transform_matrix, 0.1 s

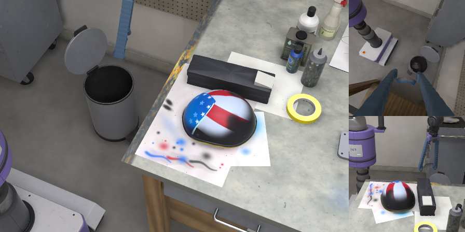R 265 639 829, -20 -5 -98, -29 96 2, 94. Camera 939 -399 2094, -23 52 -82, 92 40 0
matrix: -0.936 -0.289 -0.201 0.265 -0.286 0.957 -0.045 0.639 0.205 0.015 -0.979 0.829; gripper: 0.094

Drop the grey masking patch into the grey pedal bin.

matrix: -0.940 -0.279 -0.198 0.232 -0.281 0.960 -0.022 0.665 0.196 0.035 -0.980 0.794; gripper: 0.091
